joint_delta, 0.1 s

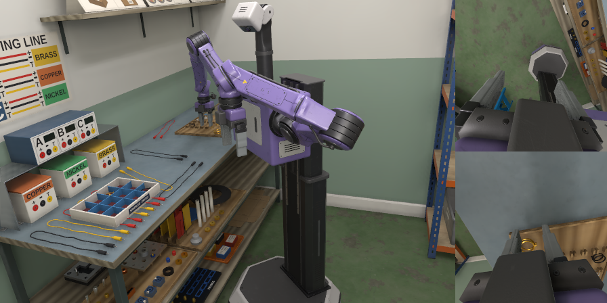R joints 159 27 -87 117 43 -47 -143, 84 -626 88, 0 0 -100, 69 -73 0, 40. L joints 152 77 66 130 0 -141 111, 317 280 302, 0 0 -100, 0 -100 0, 94. Torso joints 712. Base. Camera 735 1261 714, -35 -86 -37, -91 40 -8

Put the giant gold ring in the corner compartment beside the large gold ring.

R513556443473520505422500 L500500500500499500500500 B500500500
